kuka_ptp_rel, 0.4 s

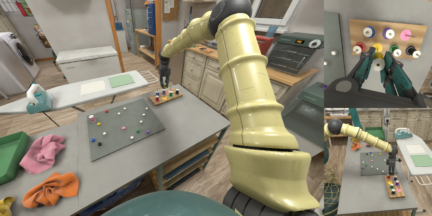R joints 129 20 13 73 -26 -60 10, 904 -359 156, 0 0 -100, -5 -100 0, 23. Torso joints 568. Base. Camera 129 -32 626, 71 -28 -65, -37 -93 0

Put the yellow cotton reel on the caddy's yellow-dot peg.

PTP_REL {A1 -1.24, A2 -0.04, A3 -0.48, A4 1.25, A5 -0.11, A6 2.58, A7 0.28}
GRIP(0.7)
